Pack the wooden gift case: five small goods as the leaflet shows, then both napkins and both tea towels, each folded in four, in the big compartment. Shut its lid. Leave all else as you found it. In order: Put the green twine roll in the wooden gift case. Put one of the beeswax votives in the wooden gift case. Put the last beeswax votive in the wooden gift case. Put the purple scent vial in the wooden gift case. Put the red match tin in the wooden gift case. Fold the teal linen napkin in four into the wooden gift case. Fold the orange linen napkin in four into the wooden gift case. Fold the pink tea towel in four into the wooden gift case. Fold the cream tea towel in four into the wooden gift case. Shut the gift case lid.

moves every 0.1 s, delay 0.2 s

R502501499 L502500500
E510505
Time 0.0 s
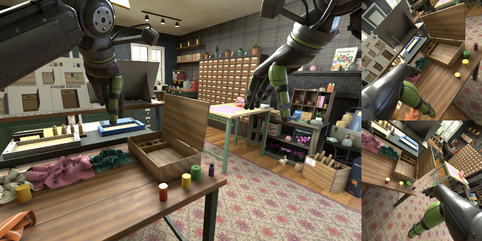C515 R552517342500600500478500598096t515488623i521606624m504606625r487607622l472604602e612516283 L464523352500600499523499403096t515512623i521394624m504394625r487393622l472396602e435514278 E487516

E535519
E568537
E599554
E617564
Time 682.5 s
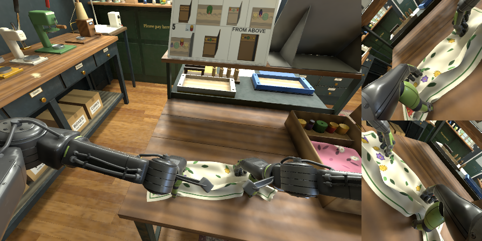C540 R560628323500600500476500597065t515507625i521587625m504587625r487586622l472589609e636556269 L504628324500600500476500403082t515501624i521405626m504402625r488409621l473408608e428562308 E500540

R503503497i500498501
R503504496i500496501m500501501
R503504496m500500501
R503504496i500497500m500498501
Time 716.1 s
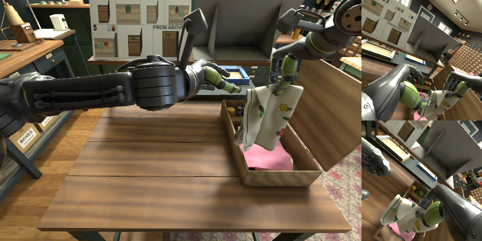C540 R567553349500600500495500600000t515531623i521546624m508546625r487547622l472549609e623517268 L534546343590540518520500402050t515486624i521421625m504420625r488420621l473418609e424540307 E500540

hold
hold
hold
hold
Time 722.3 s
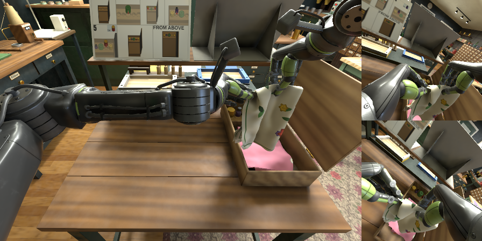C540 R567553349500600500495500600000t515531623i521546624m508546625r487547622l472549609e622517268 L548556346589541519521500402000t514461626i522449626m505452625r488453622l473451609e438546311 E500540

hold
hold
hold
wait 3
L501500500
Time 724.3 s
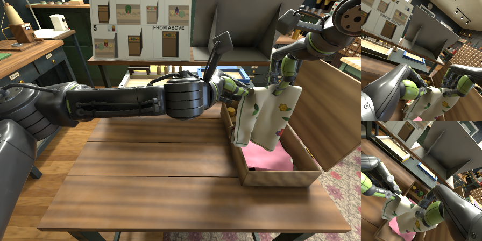C540 R567553349500600500495500600000t515531623i521546624m508546625r487547622l472549609e623517268 L545554346589541519521500402000t514461626i522449626m505452625r488453622l473451609e435545311 E500540

hold
hold
hold
hold
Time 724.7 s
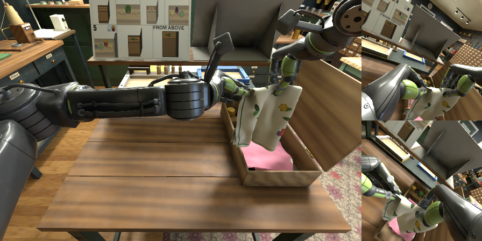C540 R567553349500600500495500600000t515531623i521546624m508546625r487547622l472549609e622517268 L545554346589541519521500402000t514461626i522449626m505452625r488453622l473451609e435546311 E500540

hold
hold
hold
hold
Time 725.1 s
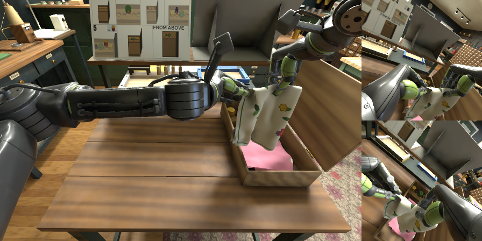C540 R567553349500600500495500600000t515531623i521546624m508546625r487547622l472549609e622517268 L545554346589541519521500402000t514461626i522449626m505452625r488453622l473451609e435546311 E500540

hold
hold
hold
hold
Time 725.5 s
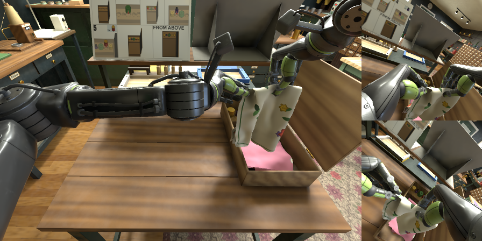C540 R567553349500600500495500600000t515531623i521546624m508546625r487547622l472549609e622517268 L545554346589541519521500402000t514461626i522449626m505452625r488453622l473451609e435546311 E500540

hold
hold
hold
hold
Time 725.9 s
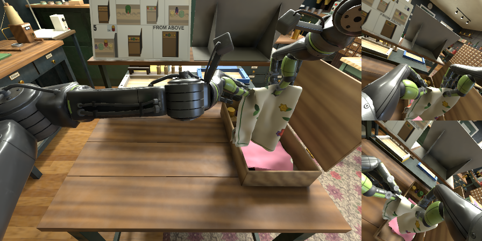C540 R567553349500600500495500600000t515531623i521546624m508546625r487547622l472549609e622517268 L545554346589541519521500402000t514461626i522449626m505452625r488453622l473451609e435546311 E500540

L501501499
hold
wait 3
L500500499
L499500500500501500500
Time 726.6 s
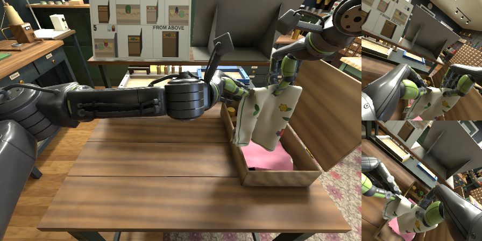C540 R567553349500600500495500600000t515531623i521546624m508546625r487547622l472549609e622517268 L545554346589541519521500402000t514461626i522449626m505452625r488453622l473451609e435546311 E500540

L499499500
L498499500
L498499499500500500500
L498499499
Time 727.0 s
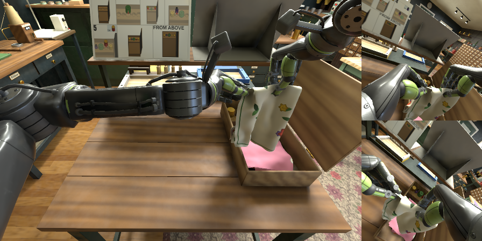C540 R567553349500600500495500600000t515531623i521546624m508546625r487547622l472549609e622517268 L545554347589541518520500402000t514461626i522449626m505452625r488453622l473451609e435546311 E500540

L498499499
L498500500
L499500499
hold
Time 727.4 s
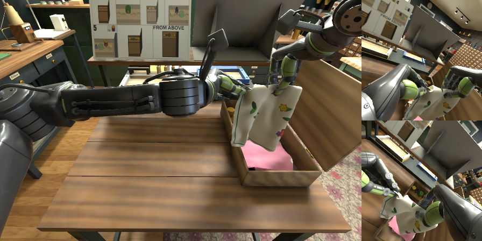C540 R567553349500600500495500600000t515531623i521546624m508546625r487547622l472549609e622517268 L543553347589541518520500402000t513461625i522449626m505452625r488453622l473451609e433545310 E500540

hold
hold
hold
hold
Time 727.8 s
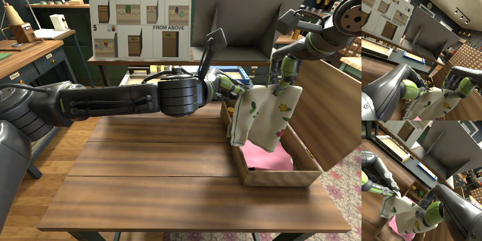C540 R567553349500600500495500600000t515531623i521546624m508546625r487547622l472549609e622517268 L543553347589541518520500402000t513461625i522449626m505452625r488453622l473451609e433545310 E500540

hold
hold
hold
hold
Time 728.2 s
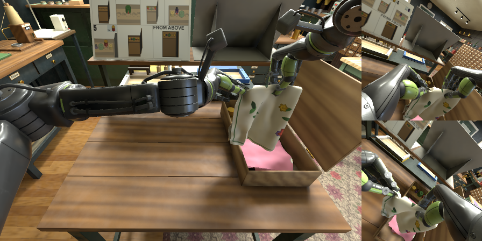C540 R567553349500600500495500600000t515531623i521546624m508546625r487547622l472549609e622517268 L543553347589541518520500402000t513461625i522449626m505452625r488453622l473451609e433545310 E500540

hold
hold
hold
hold
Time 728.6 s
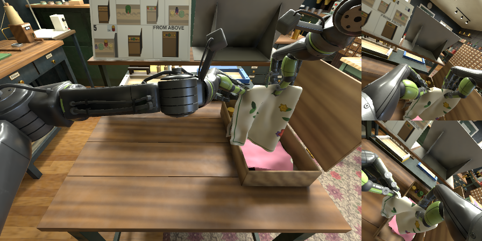C540 R567553349500600500495500600000t515531623i521546624m508546625r487547622l472549609e622517268 L543553347589541518520500402000t513461625i522449626m505452625r488453622l473451609e433545310 E500540

hold
hold
hold
hold
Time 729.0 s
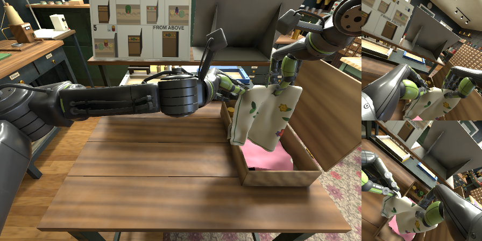C540 R567553349500600500495500600000t515531623i521546624m508546625r487547622l472549609e622517268 L543553347589541518520500402000t513461625i522449626m505452625r488453622l473451609e433545310 E500540

hold
hold
hold
hold
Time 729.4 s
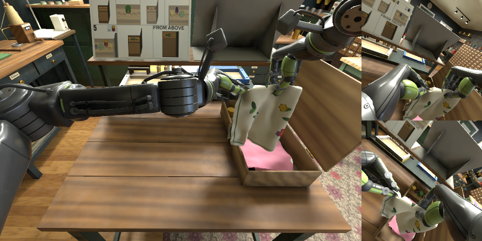C540 R567553349500600500495500600000t515531623i521546624m508546625r487547622l472549609e622517268 L543553347589541518520500402000t513461625i522449626m505452625r488453622l473451609e433545310 E500540

R506501498 L505501498
R510502496 L511502497501501501500
R516503495 L517503496501502503500
R521503494 L521503495501502504500
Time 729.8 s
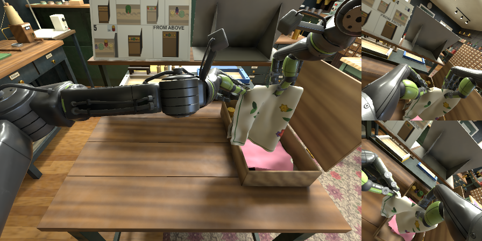C540 R568553349500600500495500600000t515531623i521546624m508546625r487547622l472549609e623517267 L544553347589541518520500402000t513461625i522449626m505452625r488453622l473451609e434545310 E500540

R522504494500499500500 L522502495501502504500e512491501
R522504494 L523502495501502503500e512492501
R521503494 L522502495502502503500e512495501
R521503494 L521503494502502504500e513496501
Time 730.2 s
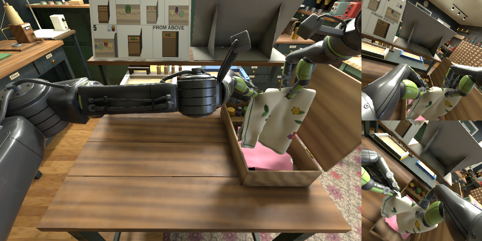C540 R576555347499600500494500600000t515531623i521546624m508546625r487547622l472549609e627521264 L552554345588545516516502401000t513461625i522449626m505452625r488453622l473451609e440544311 E500540

R521504494 L522503494501503504500e513495500
R521504494 L522504495501503504500e513493499
R520507493500499500500 L520507494502502504500
R517511493 L517509493503502504500
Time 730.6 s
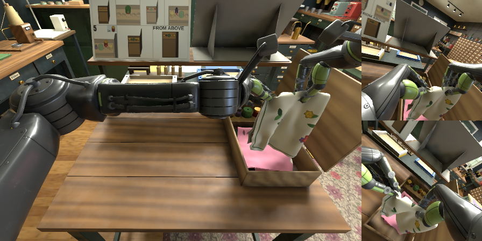C540 R584556345500600500494500600000t515531623i521546624m508546625r487547622l472549609e631525259 L561555343586550513512505401000t513461625i522449626m505452625r488453622l473451609e449542312 E500540

R511516492 L512515493503503505500
R506519492 L507519494503503505500
R503521493 L503520494503503505500
R501521493e502503497 L501520493502503504500
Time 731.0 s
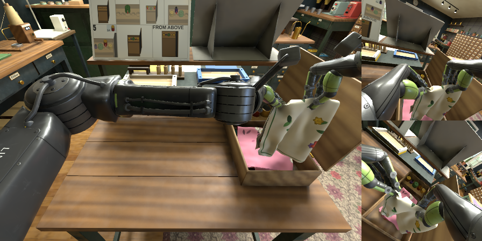C540 R590560342500600500493500600000t515531623i521546624m508546625r487547622l472549609e634531255 L566560341583555512508509401000t513461625i522449626m505452625r488453622l473451609e455541312 E500540

R501521492e502502496 L501520492502502503500
R501519491 L501520493502501503500t505466484
R501517492 L502517494
R502513495 L502512495500500502500e497500500
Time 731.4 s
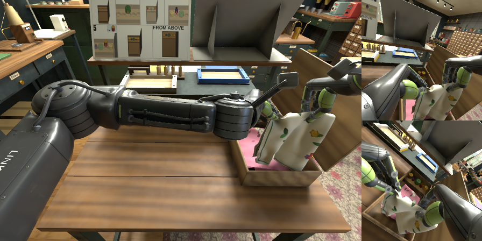C540 R590569339500600500493500600000t515531623i521546624m508546625r487547622l472549609e636535252 L567569338580559511504513401000t513461625i522449626m505452625r488453622l473451609e456544312 E500540

R501507497 L502507497
hold
L501501499
hold
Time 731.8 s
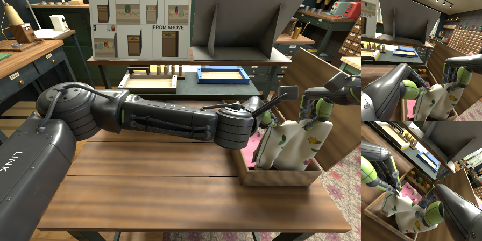C540 R590573338500600500493500600000t515531623i521546624m508546625r487547622l472549609e637538250 L567573337579561511504514401000t513461625i522449626m505452625r488453622l473451609e456546312 E500540

hold
hold
hold
hold
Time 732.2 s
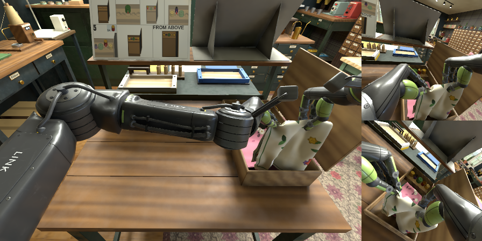C540 R590573338500600500493500600000t515531623i521546624m508546625r487547622l472549609e637538250 L567573337579561511503513401000t513461625i522449626m505452625r488453622l473451609e456546312 E500540

hold
hold
hold
hold
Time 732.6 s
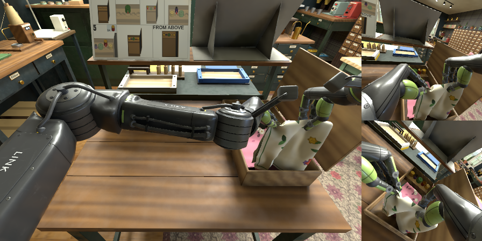C540 R590573338500600500493500600000t515531623i521546624m508546625r487547622l472549609e637538250 L567573337579561511503513401000t513461625i522449626m505452625r488453622l473451609e456546312 E500540

hold
hold
hold
hold
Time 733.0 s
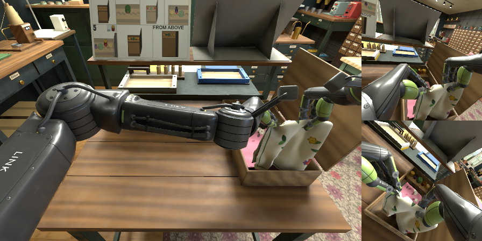C540 R590573338500600500493500600000t515531623i521546624m508546625r487547622l472549609e637538250 L567573337579561511503513401000t513461625i522449626m505452625r488453622l473451609e456546312 E500540

hold
R502503500 L501504500501501501500
R502507501 L501508500
R502511503 L501513502502501502500
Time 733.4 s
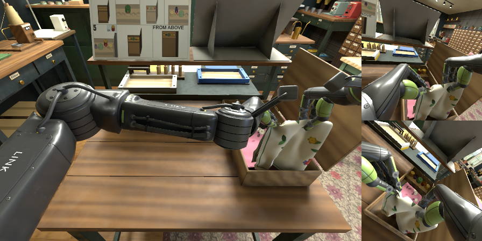C540 R590573338500600500493500600000t515531623i521546624m508546625r487547622l472549609e637538250 L567573337579561511503514401000t513461625i522449626m505452625r488453622l473451609e456546312 E500540

R502513504 L502516504503501503500
R502514505 L502517505503501503500
R502513507e497499511 L502515507502500502500
R502512510499501500500 L501513510502500502500
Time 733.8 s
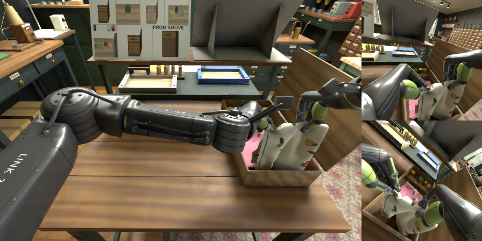C540 R590578339500600500493500600000t515531623i521546624m508546625r487547622l472549609e637539251 L567578338577563512501517401000t513461625i522449626m505452625r488453622l473451609e457548313 E500540

R501511512 L501511512502500502500
R501511513499500499500 L501511513501500502500e496498500
R501510514 L501510513501500502500e496497500
R501510514499500500500 L501509513502500502500
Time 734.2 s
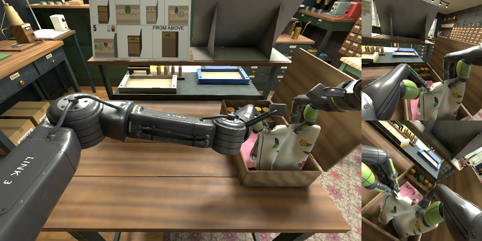C540 R591583344500600499494501600000t515531623i521546624m508546625r487547622l472549609e636539255 L567584343575565513500519402000t513461625i522449626m505452625r488453622l473451609e457551313 E500540

R501509514 L501508514502500502500
R501510513499500500500 L501509514502501503500
R501509513498500500500 L501508513502501503500
R501509514 L502508513502501502500
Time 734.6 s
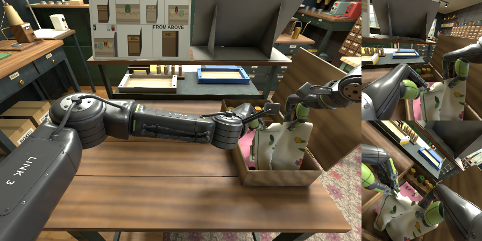C540 R591586350500600497494503600000t515531623i521546624m508546625r487547622l472549609e634537260 L567587349573567514499521402000t513461625i522449626m505452625r488453622l473451609e458551312 E500540

R502509514499501500500e490492518 L502508513502501502500
R501509514499501500500e489491518 L501507514503501502500
R501509514499501500500 L501507514503501502500e497504501
R502510514499501500500 L501508514502501502500e496513500
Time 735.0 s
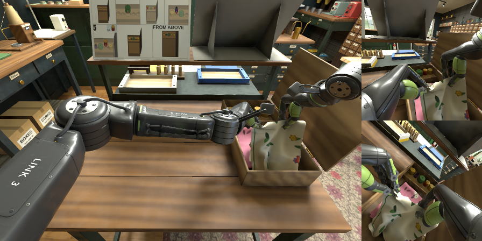C540 R591590357501600494494506600000t515531623i521546624m508546625r487547622l472549609e631536266 L567591355571569515497524403000t513461625i522449626m505452625r488453622l473451609e459553312 E500540

R502509514499501500500 L501507514502501502500e497516500
R501509514498500500500 L501508514503501502500e496517499
R501510514498500500500 L501509513503501502500e498516499
R501510514498501500500 L501509513502501502500e499515499
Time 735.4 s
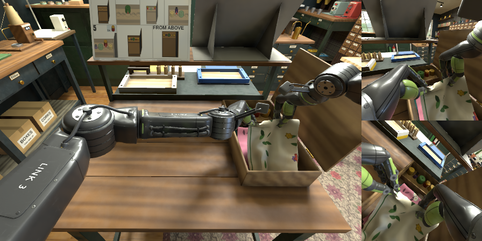C540 R591595363501600492496508600000t515531623i521546624m508546625r487547622l472549609e627535273 L567594362570570516494527404000t513460625i522449626m505452625r488453622l473451609e460558312 E500540

R501510513 L501508513502501501500e498517498
R501510513499501500500 L501508513503501501500e499515498
R501510513498501500500 L501507512503500501500e500510498
R501509511 L501507510502500501500e499502499
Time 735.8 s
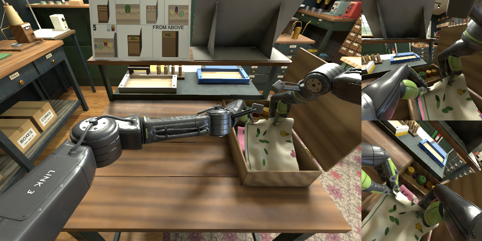C540 R591598369501599489496511599000t515531623i521546624m508546625r487547622l472549609e623535279 L567597368568571517492530405000t513460625i522449626m505452625r488453622l473451609e462565311 E500540

R501506508 L501505507e499500500
R501503503500500500500 L501503503
R501501500 L501501500501500500500
hold
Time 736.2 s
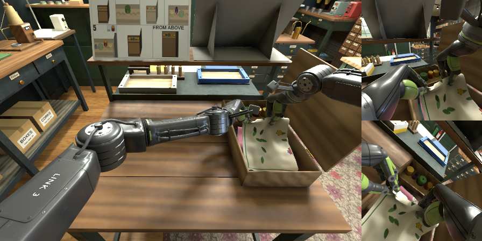C540 R591602373501599486497514599000t515531623i521546624m508546625r487547622l472549609e619537284 L567599372568571518491532406000t513460625i522449626m505452625r488453622l473451609e464568310 E500540

L501501499
hold
Lt505467484i497519491
Lt504478490i498510495m500501497r499495501l498495500
Lt502499497i499493500m499490500r499487501l498489501
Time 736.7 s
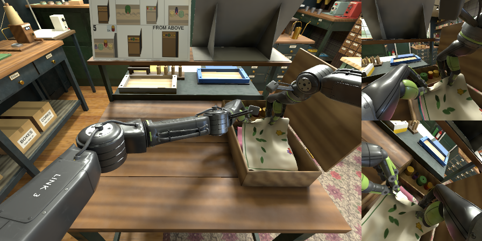C540 R591602373501599486497514599000t515531623i521546624m508546625r487547622l472549609e619537285 L567600372568571519491533406000t513460625i522449626m505452625r488453622l473451609e464568310 E500540

Lt502514499i499484499m499485500r499479500l500481500
Lt502518500i499485500m500482500r500484499l500486500
Li500487500r501490499l501493499
Lt500506500i500495500m500494500l501494499
